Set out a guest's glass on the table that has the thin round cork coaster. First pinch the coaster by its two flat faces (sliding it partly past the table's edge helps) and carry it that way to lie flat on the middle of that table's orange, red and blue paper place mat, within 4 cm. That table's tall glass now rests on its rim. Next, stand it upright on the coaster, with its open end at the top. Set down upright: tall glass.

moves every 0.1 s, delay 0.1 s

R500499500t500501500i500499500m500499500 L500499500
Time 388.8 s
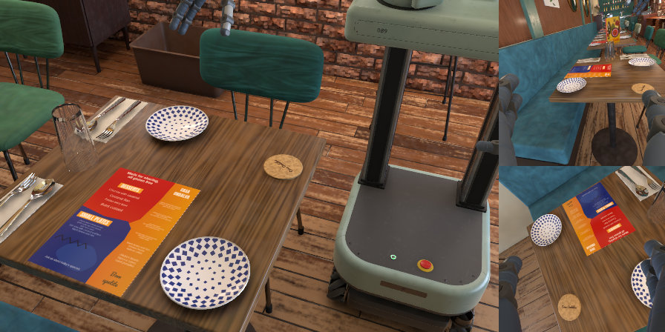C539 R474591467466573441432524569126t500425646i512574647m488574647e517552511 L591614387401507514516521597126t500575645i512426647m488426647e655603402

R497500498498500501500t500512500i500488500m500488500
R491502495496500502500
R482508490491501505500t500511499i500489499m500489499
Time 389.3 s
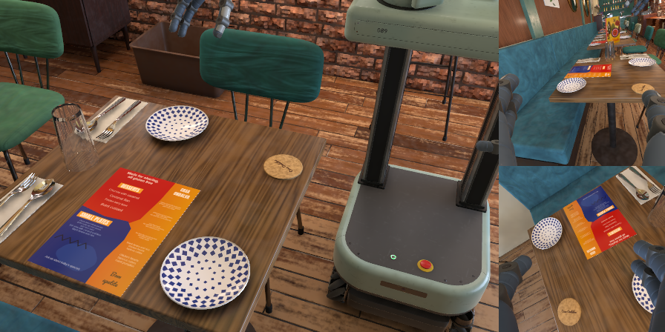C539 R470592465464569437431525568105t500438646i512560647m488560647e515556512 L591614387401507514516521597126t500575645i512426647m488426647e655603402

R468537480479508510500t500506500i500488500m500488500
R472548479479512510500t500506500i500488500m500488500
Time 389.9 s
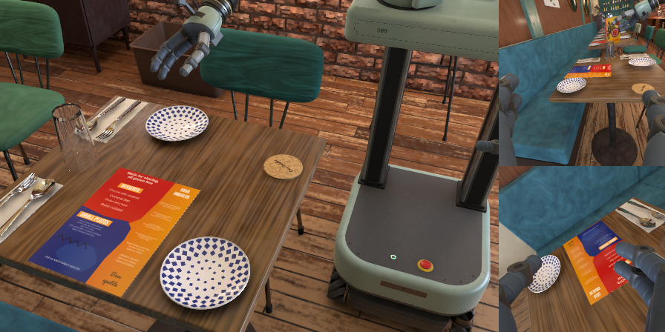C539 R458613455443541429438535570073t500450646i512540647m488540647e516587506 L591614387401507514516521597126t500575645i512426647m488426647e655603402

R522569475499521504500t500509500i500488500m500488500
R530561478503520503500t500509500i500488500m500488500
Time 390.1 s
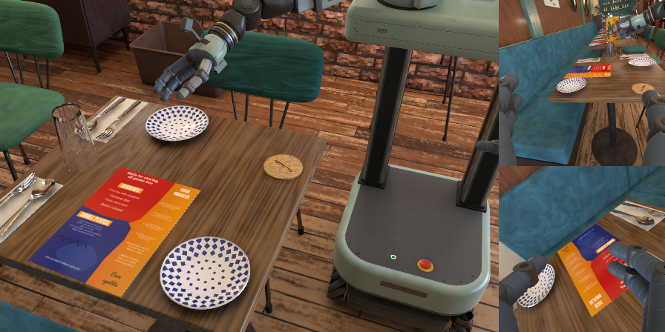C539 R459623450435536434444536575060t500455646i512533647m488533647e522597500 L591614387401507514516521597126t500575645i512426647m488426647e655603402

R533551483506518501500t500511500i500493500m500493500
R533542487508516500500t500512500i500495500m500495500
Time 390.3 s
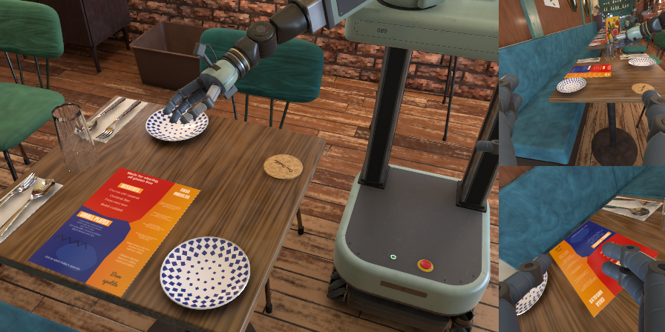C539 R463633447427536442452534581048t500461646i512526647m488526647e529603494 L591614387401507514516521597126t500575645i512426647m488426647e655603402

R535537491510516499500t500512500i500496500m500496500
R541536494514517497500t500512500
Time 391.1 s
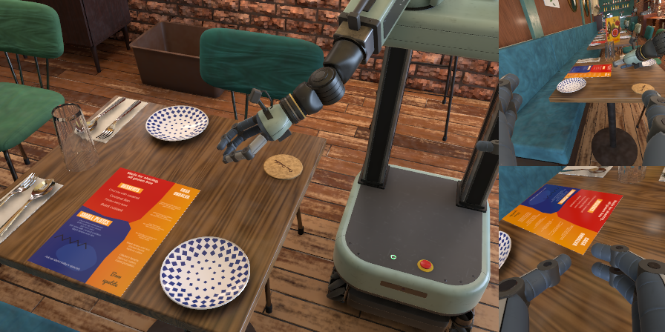C539 R488652447418554484487509599021t500480645i512518646m488518646e552608475 L591614387401507514516521597126t500575645i512426647m488426647e655603402

R535508526518515486500
R532506528517514485500
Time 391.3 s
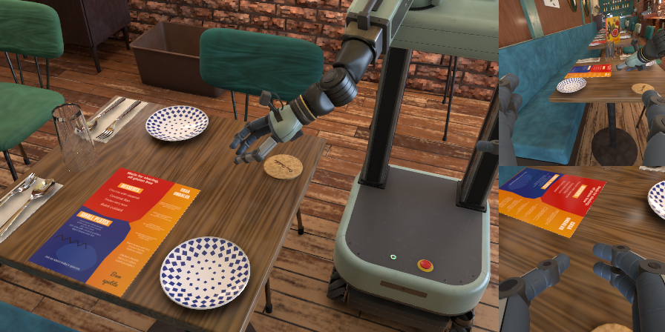C539 R494654451421561496495500600025t500478646i512520647m488520647e554606472 L591614387401507514516521597126t500575645i512426647m488426647e655603402

R528505527515513485500
R521502524512510488500
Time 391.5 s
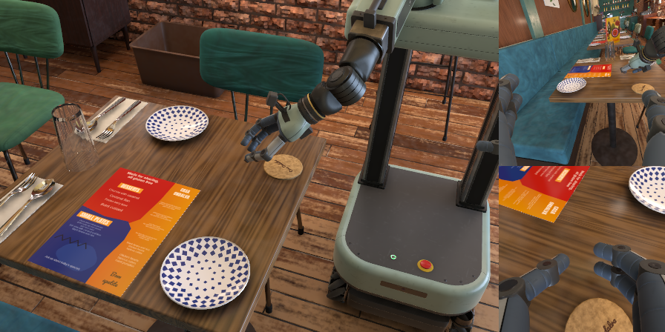C539 R499655455426567507502491600026t500478646i512520647m488520647e556604470 L591614387401507514516521597126t500575645i512426647m488426647e655603402

R515501518508507491500
hold
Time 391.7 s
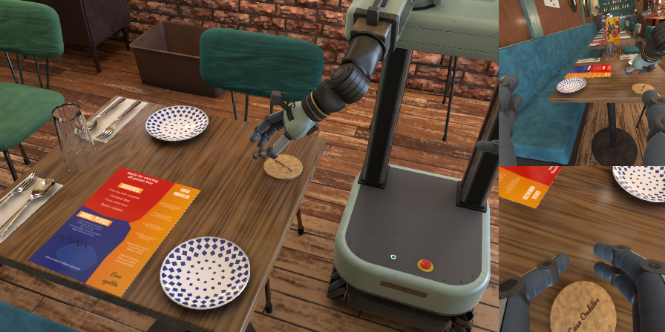C539 R503656459432571516507485599026t500478646i512521647m488521647e556603470 L591614387401507514516521597126t500575645i512426647m488426647e655603402

R504499505
hold
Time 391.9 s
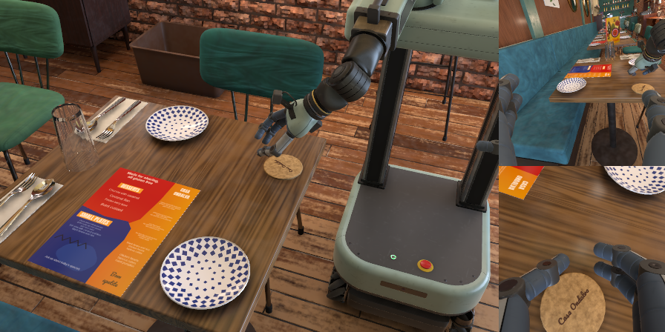C539 R504656461434573518508483598026t500478646i512521647m488521647e556603470 L591614387401507514516521597126t500575645i512426647m488426647e655603402

hold
hold
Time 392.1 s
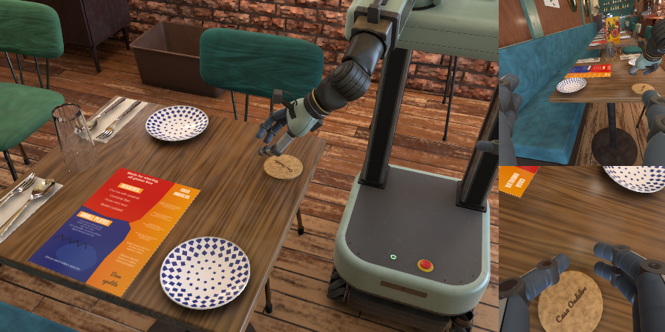C539 R505656461434573519508482598026t500478646i512521647m488521647e556603470 L591614387401507514516521597126t500575645i512426647m488426647e655603402

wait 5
R497505501
R494512501
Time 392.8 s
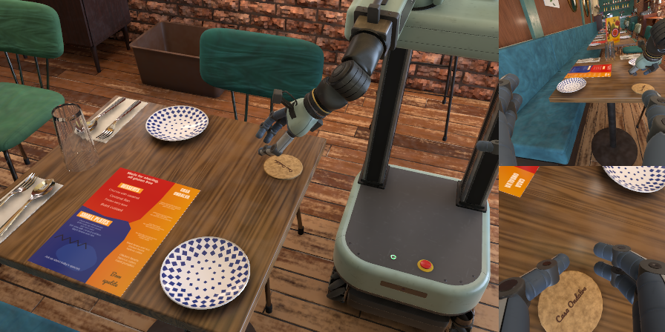C539 R504656461434573519508482598026t500478646i512521647m488521647e556603470 L591614387401507514516521597126t500575645i512426647m488426647e655603402

R492520502
R492524502
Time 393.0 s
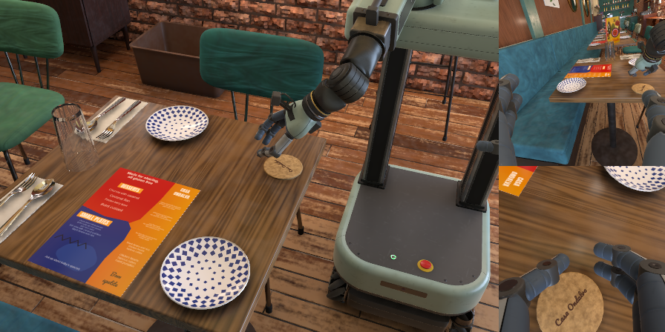C539 R503659461434573519508482598026t500478646i512521647m488521647e555605470 L591614387401507514516521597126t500575645i512426647m488426647e655603402

R494524502
R498519501
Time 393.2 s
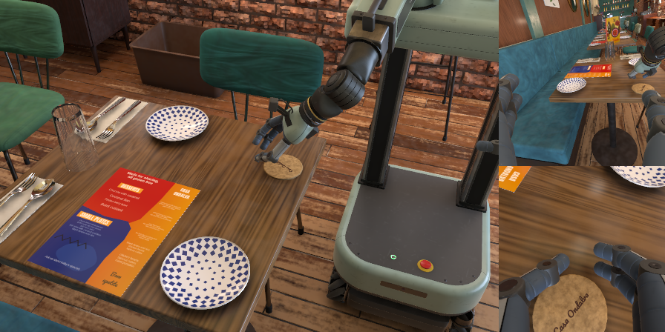C539 R502663461434573519508482598026t500478646i512521647m488521647e554608470 L591614387401507514516521597126t500575645i512426647m488426647e655603402

R503512499
R509506497
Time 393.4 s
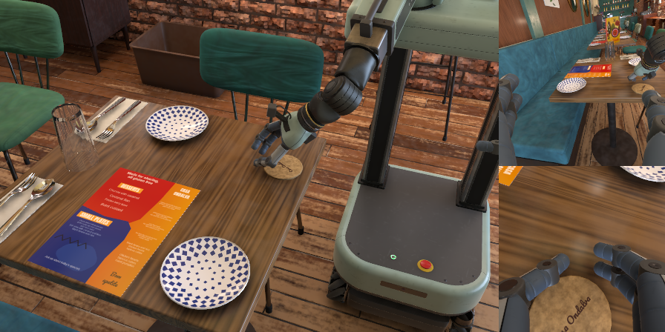C539 R502666462434573519508482598026t500478646i512521647m488521647e553610470 L591614387401507514516521597126t500575645i512426647m488426647e655603402

R518502494
R526500491
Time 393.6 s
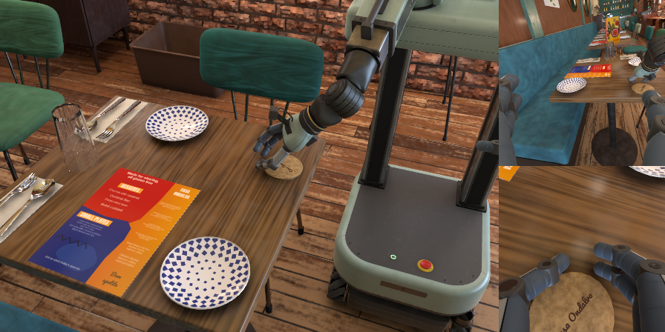C539 R504666461434573519508482598026t500478646i512521647m488521647e555611469 L591614387401507514516521597126t500575645i512426647m488426647e655603402

R532500489
R534500489
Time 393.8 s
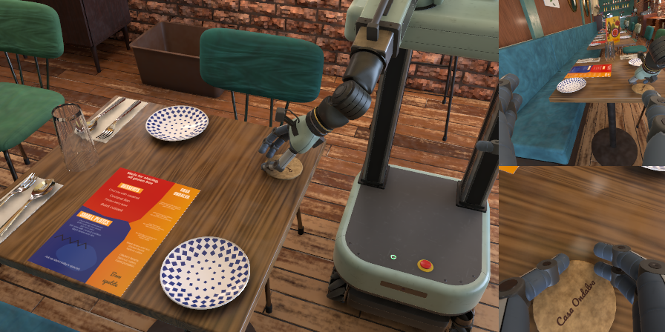C539 R509666459434573519508482598026t500478646i512521647m488521647e559611468 L591614387401507514516521597126t500575645i512426647m488426647e655603402

R529500490
R522499493
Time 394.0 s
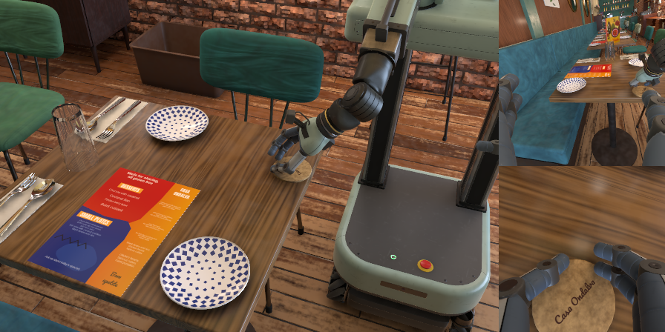C539 R514666457434573519508482598026t500478646i512521647m488521647e563611466 L591614387401507514516521597126t500575645i512426647m488426647e655603402

R513495495503499500500
R506491498506498500500
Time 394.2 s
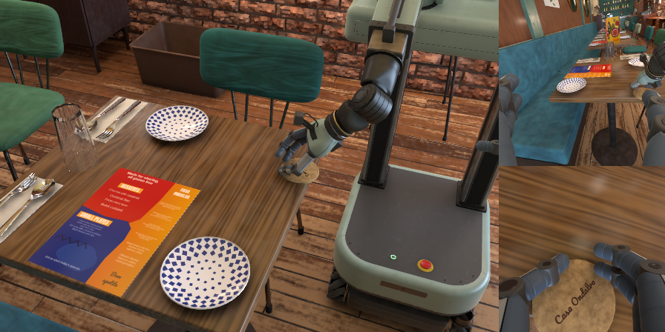C539 R516666456434573519508482598026t500478646i512521647m488521647e565611466 L591614387401507514516521597126t500575645i512426647m488426647e655603402

R506487497512496500500
R510484495517493501500
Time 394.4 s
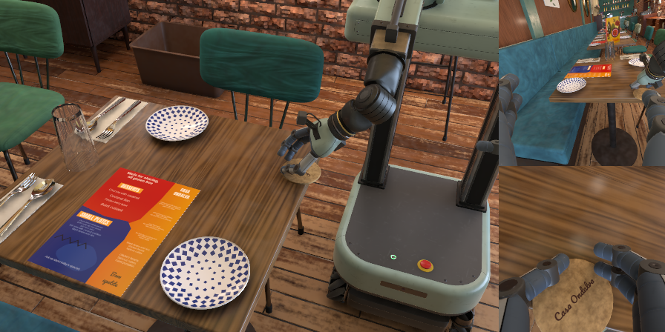C539 R517664456434572521507477597026t500478646i512521647m488521647e565610464 L591614387401507514516521597126t500575645i512426647m488426647e655603402

R522487491520492501500
R533491487522491502500
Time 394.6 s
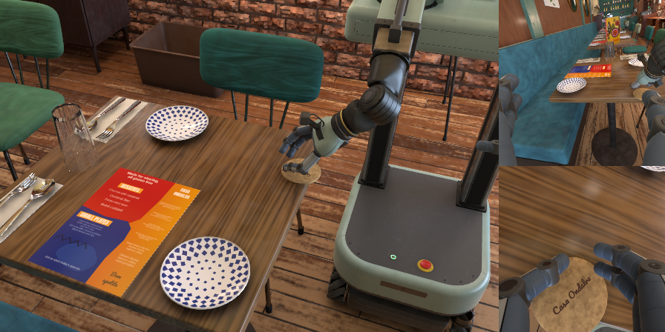C539 R519662455433569526503467594026t500478646i512521647m488521647e568610461 L591614387401507514516521597126t500575645i512426647m488426647e655603402

R541496484523491502500
R545498483524491502500
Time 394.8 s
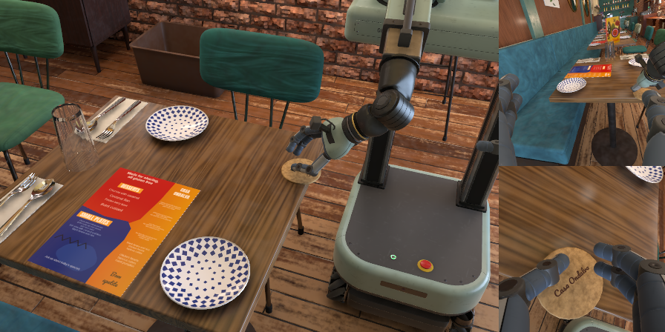C539 R525661453431565531498456590026t500478646i512521647m488521647e573611456 L591614387401507514516521597126t500575645i512426647m488426647e655603402

R544499483524491501500
R541500485524491501500
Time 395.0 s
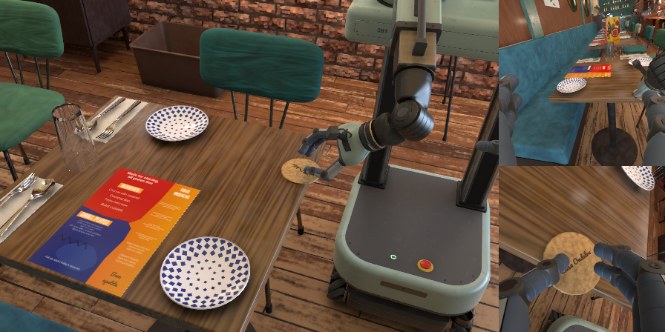C539 R532661450429561535494445583026t500478646i512521647m488521647e579614451 L591614387401507514516521597126t500575645i512426647m488426647e655603402

R533503487524491501500
R526505490524490501500
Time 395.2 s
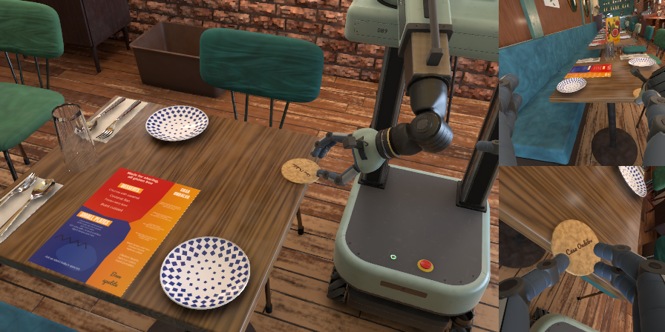C539 R538661448427556539490435575026t500478646i512521647m488521647e585617446 L591614387401507514516521597126t500575645i512426647m488426647e655603402

R518508493524490501500
R513509496524491501500
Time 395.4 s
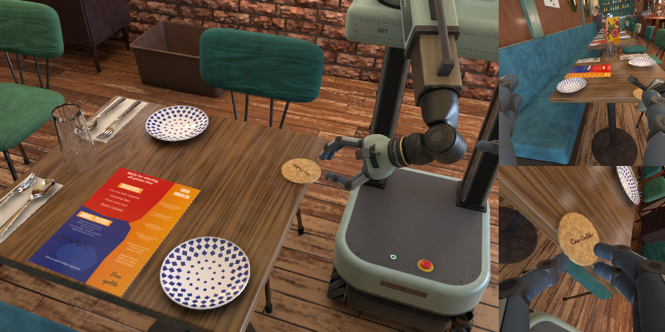C539 R541662446424550542487425565026t500478646i512521647m488521647e588620443 L591614387401507514516521597126t500575645i512426647m488426647e655603402

R507511497524491502500
R503512499524491502500
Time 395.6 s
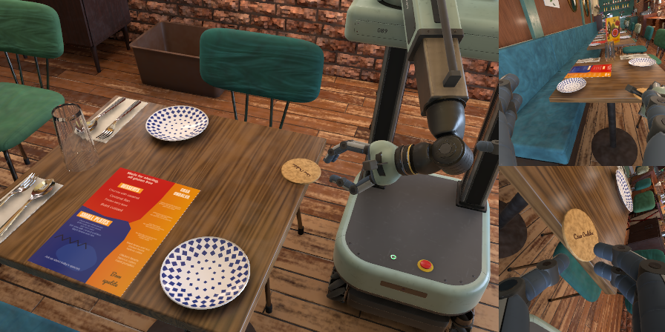C539 R543663446422544544484418554026t500478646i512521647m488521647e591625441 L591614387401507514516521597126t500575645i512426647m488426647e655603402

R500513500524490502500
R499514501524490501500
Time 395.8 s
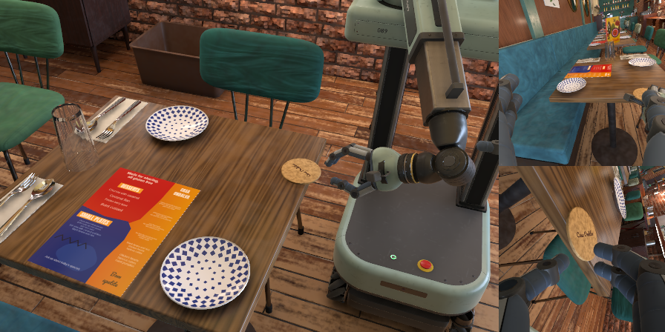C539 R543665446419538545483411542026t500478646i512521647m488521647e592630440 L591614387401507514516521597126t500575645i512426647m488426647e655603402

R498514502523491501500
R498513502522491501500
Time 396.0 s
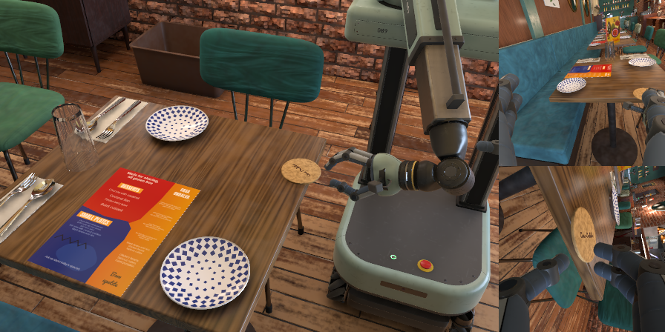C539 R542668446417532546481406530026t500478646i512521647m488521647e593635439 L591614387401507514516521597126t500575645i512426647m488426647e655603402

R498511501519493501500
R499508501514494501500
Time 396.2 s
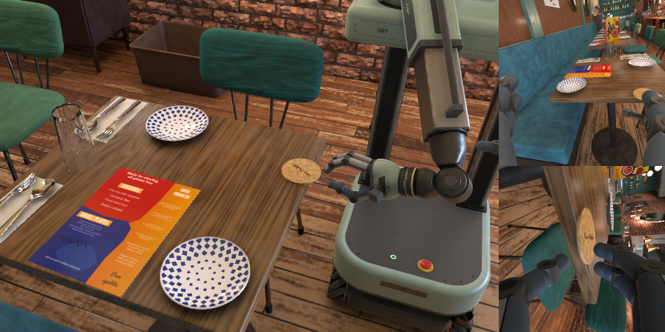C539 R542669446415526545480404518026t500478646i512521647m488521647e594640439 L591614387401507514516521597126t500575645i512426647m488426647e655603402

hold
R500502501504498500500
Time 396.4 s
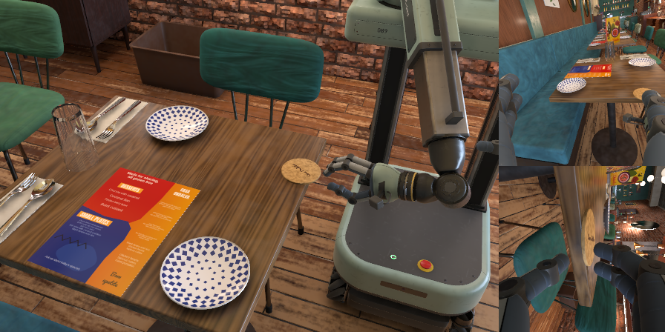C539 R542670446414523544480403512026t500478646i512521647m488521647e594642439 L591614387401507514516521597126t500575645i512426647m488426647e655603402

hold
R500500500501500500500
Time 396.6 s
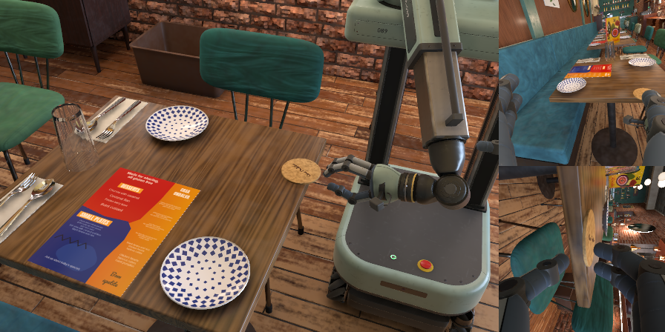C539 R542671446413523544480403510026t500478646i512521647m488521647e595642440 L591614387401507514516521597126t500575645i512426647m488426647e655603402

hold
hold
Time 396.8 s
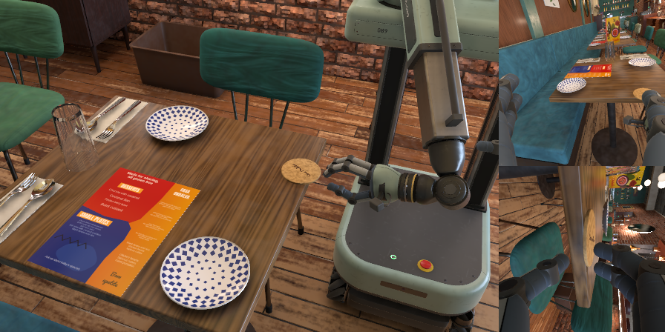C539 R542671446413523544480403510026t500478646i512521647m488521647e595643440 L591614387401507514516521597126t500575645i512426647m488426647e655603402

R495499502t500506500i500495500m500495500
R491499504
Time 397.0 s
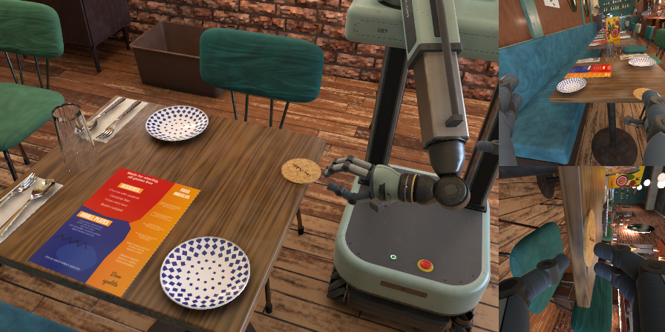C539 R542671446413522544480403510024t500479646i512520647m488520647e594643440 L591614387401507514516521597126t500575645i512426647m488426647e655603402

R485499507t500506500i500495500m500495500
R483499508t500506500i500495500m500495500
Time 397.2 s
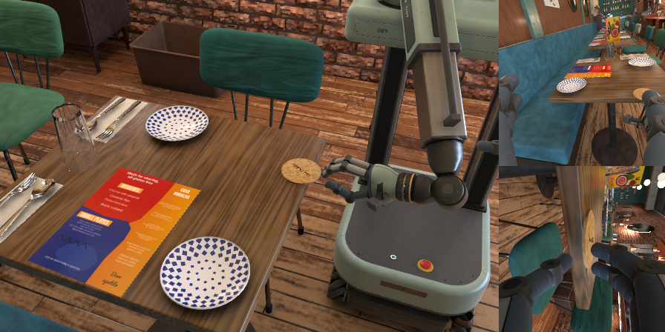C539 R540671447413522545480403510016t500483646i512516647m488516647e593643440 L591614387401507514516521597126t500575645i512426647m488426647e655603402

R482499508t500506500i500495500m500495500
R484499507t500506500i500495500m500495500
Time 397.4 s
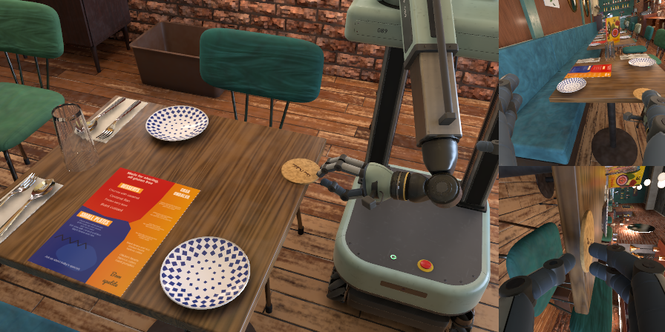C539 R537671448413522545480403510010t500487646i512514647m488514647e590642442 L591614387401507514516521597126t500575645i512426647m488426647e655603402

R489499505t500506500i500495500m500495500
Rt500506500i500495500m500495500
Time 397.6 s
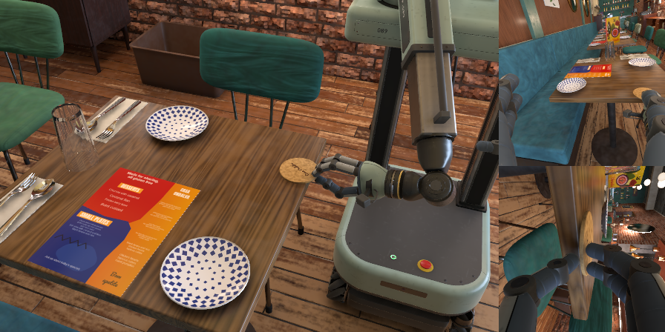C539 R535670449413522545480403510004t500490646i512511647m488511647e589642443 L591614387401507514516521597126t500575645i512426647m488426647e655603402

Ri500495500m500495500
Rt500507497i500495498m500495498
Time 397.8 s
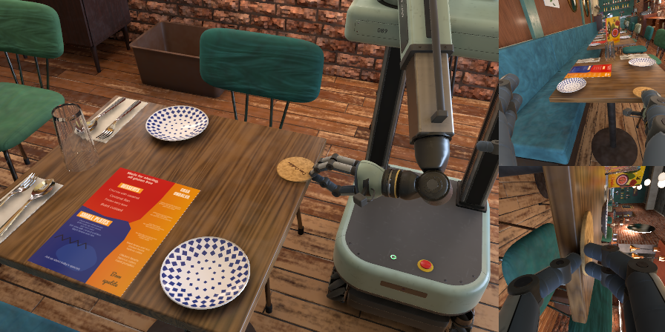C539 R534670450413522545480403510002t500491647i512510648m488510647e588642443 L591614387401507514516521597126t500575645i512426647m488426647e655603402

Rt500519489i500485493m500486493
Rt500529480i500477487m500477487
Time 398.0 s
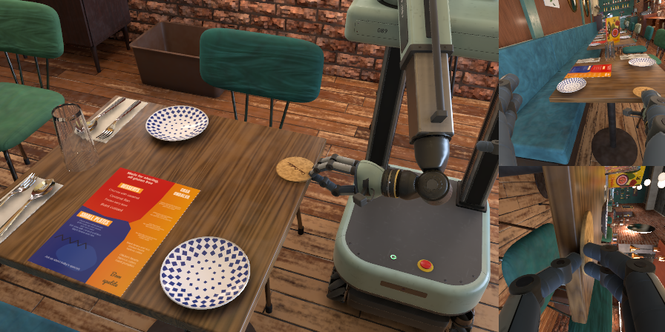C539 R534670450413522545480403510000t500494645i512508647m488508646e588642443 L591614387401507514516521597126t500575645i512426647m488426647e655603402

Rt500531478i500474485m500475486
Rt500524483i500479488
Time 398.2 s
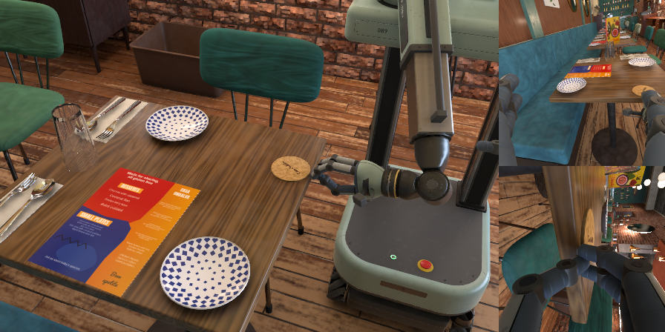C539 R534670450413522545480403510000t500502640i512502644m488502644e588642443 L591614387401507514516521597126t500575645i512426647m488426647e655603402

Rt500521485m500481489
hold
Ri500482490
hold
Rt500519487i500483491m500483491
Rt500514491i500488494m500488494
Rt500508495i500493497m500493497
Rt500503498i500497499m500497499
Rt500497501i500502501m500502501
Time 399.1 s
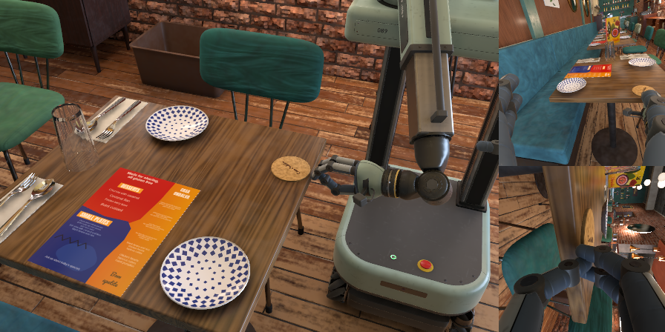C539 R534670450413522544480403510000t500501641i512502645m488502644e588642443 L591614387401507514516521597126t500575645i512426647m488426647e655603402

Rt500494502i500505502m500505502
Rt500494502
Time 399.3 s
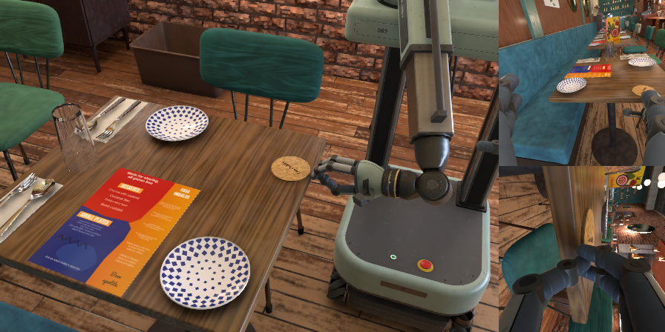C539 R534670450413522544480403510000t500500642i512504645m488504645e588642443 L591614387401507514516521597126t500575645i512426647m488426647e655603402

hold
Ri500504501m500504501
hold
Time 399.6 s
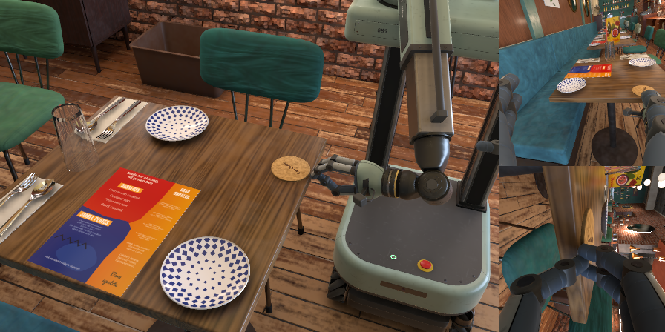C539 R534670450413522544480403510000t500498642i512505646m488505645e588642443 L591614387401507514516521597126t500575645i512426647m488426647e655603402

Rt500496501m500503501
R500498499498501500500t500494501i500504501m500504501
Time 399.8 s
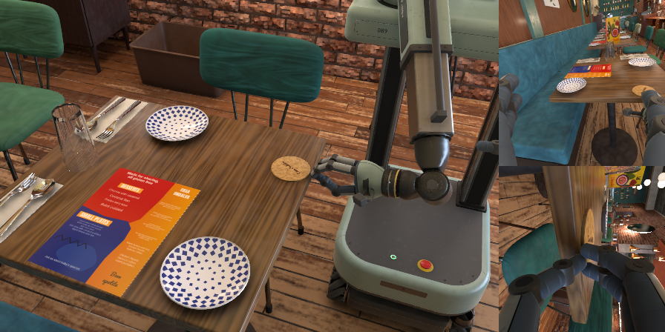C539 R534670450413522544480403510000t500495643i512508646m488508646e588642443 L591614387401507514516521597126t500575645i512426647m488426647e655603402

R501495499495502500500t500488502i500509501m500509501
R502489498489505500500t500483502i500514501m500514501
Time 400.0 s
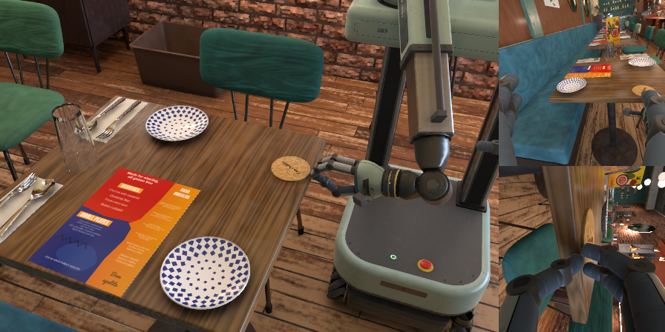C539 R534670450414523545480403512003t500491644i512510647m488510647e588642443 L591614387401507514516521597126t500575645i512426647m488426647e655603402

R503483498484507500500
R502480499480509499500
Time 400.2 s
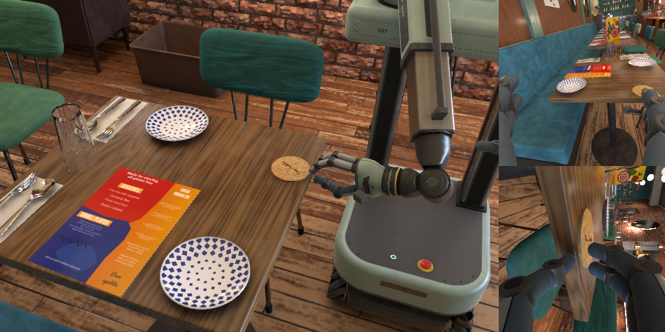C539 R535668449415526546481404519022t500480645i512519647m488519647e588638442 L591614387401507514516521597126t500575645i512426647m488426647e655603402

R499480500478510499500
R495482502476511499500
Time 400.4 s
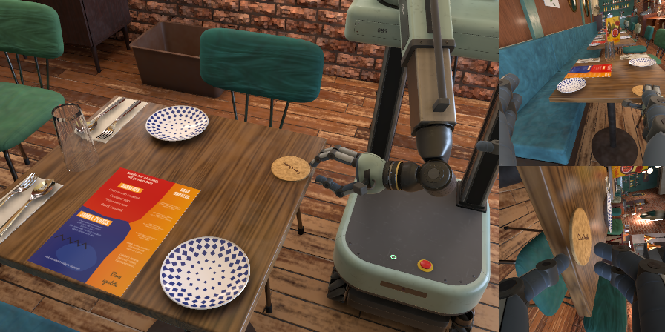C539 R535665449417532547482407531027t500477645i512522647m488522647e587633442 L591614387401507514516521597126t500575645i512426647m488426647e655603402

R490484503476511500500i500500499
R484487506476511500500t500501500i500499499m500499499
